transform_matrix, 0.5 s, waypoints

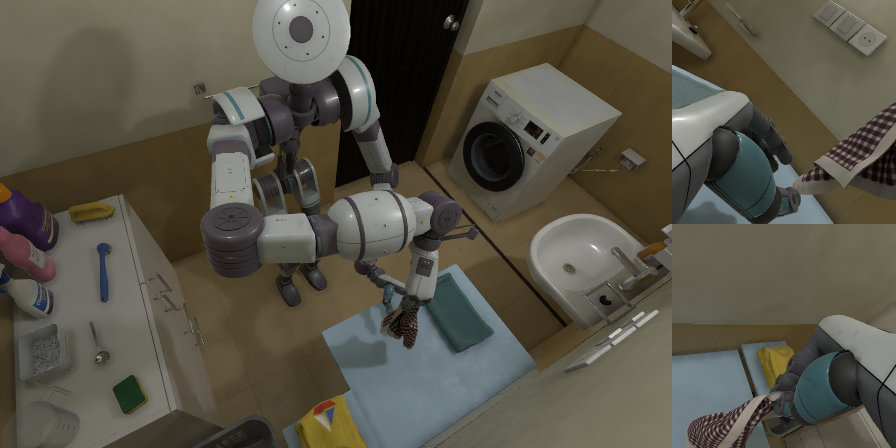R 698 -45 1224, 0 -2 -100, 64 -77 1, 0, tips 20 52 153, 31 63 155, 6 63 154. L 670 35 894, 83 -55 -12, -56 -82 -13, 30, tips 21 -33 153, 30 -83 155, 6 -83 155. Base. Camera 851 -450 2055, -45 36 -82, 55 83 6
right matrix: 0.772 0.636 -0.003 0.698 0.636 -0.772 -0.016 -0.045 -0.013 0.010 -1.000 1.224; gripper: 0.000; thumb: 0.020 0.052 0.153; index: 0.031 0.063 0.155; middle: 0.006 0.063 0.154
left matrix: 0.025 -0.559 0.829 0.670 -0.176 -0.818 -0.547 0.035 0.984 -0.132 -0.119 0.894; gripper: 0.030; thumb: 0.021 -0.033 0.153; index: 0.030 -0.083 0.155; middle: 0.006 -0.083 0.155
base: 0.000 0.000 0.000

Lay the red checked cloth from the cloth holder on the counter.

right matrix: 0.772 0.635 -0.003 0.698 0.635 -0.772 -0.015 -0.045 -0.012 0.010 -1.000 1.224; thumb: 0.024 0.081 0.141; index: 0.028 0.042 0.146; middle: 0.007 0.054 0.150
left matrix: 0.025 -0.552 0.834 0.688 -0.188 -0.822 -0.538 0.011 0.982 -0.143 -0.124 0.901; index: 0.030 -0.084 0.154; middle: 0.006 -0.084 0.155
